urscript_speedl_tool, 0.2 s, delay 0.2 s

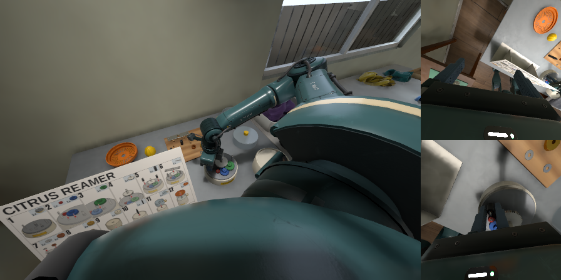R 1 514 316, -1 100 0, 29 0 96, 20. L -552 137 64, 0 100 0, 74 0 67, 110. Base. Head -42 48. Camera 1389, 0 74 67, 100 0 0

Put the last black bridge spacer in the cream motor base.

speedl(in_tool([-0.001, -0.006, -0.084, 0.00, 0.00, 0.00]), a=5) # right
rq_move(209) # right
speedl(in_tool([0.000, 0.000, 0.000, 0.00, 0.00, 0.00]), a=5) # left
rq_move(0) # left
set_base([0.000, 0.000, 0.00])
set_head([0.00, 0.00])
